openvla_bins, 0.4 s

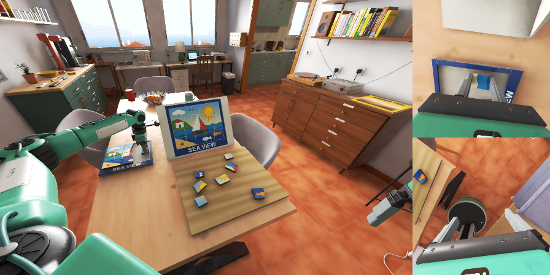R 414 189 295, 0 82 58, 91 24 -34, 110. L -342 67 836, 0 81 58, 29 55 -78, 41. Base. Camera 578, 0 -81 -58

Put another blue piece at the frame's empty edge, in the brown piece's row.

128 128 128 128 128 128 255 129 133 132 128 128 128 67 128 128 128
